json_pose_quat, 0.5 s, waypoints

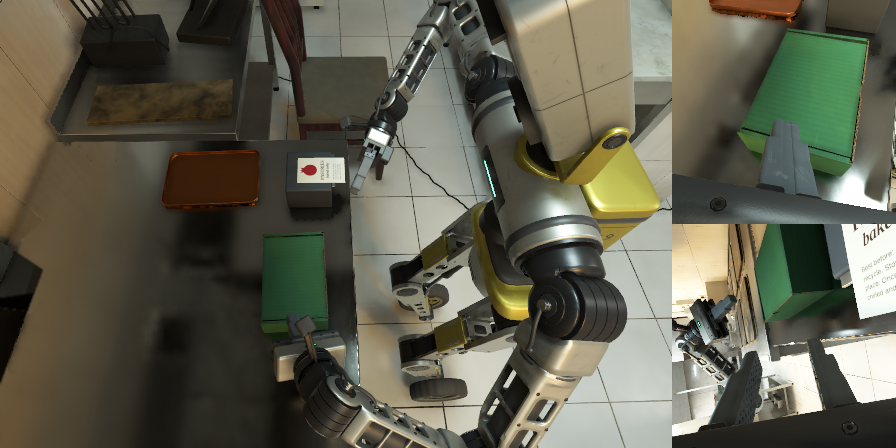R 311 -139 116, 43 84 -34, 3 -39 -92, 40. L 447 166 129, 31 -75 -58, -95 -19 -25, 0. Base. Camera 390 385 846, -3 -51 -86, -100 4 2
{"right": {"position": [0.311, -0.139, 0.116], "rotation": [0.540, -0.813, 0.107, -0.192], "gripper": 0.040}, "left": {"position": [0.447, 0.166, 0.129], "rotation": [0.191, 0.650, -0.608, 0.414], "gripper": 0.000}, "base": [0.000, 0.000, 0.000]}

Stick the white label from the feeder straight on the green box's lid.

{"right": {"position": [0.307, -0.218, 0.107], "rotation": [0.586, -0.715, 0.369, -0.094]}, "left": {"position": [0.453, 0.159, 0.138], "rotation": [0.254, 0.721, -0.550, 0.336]}}
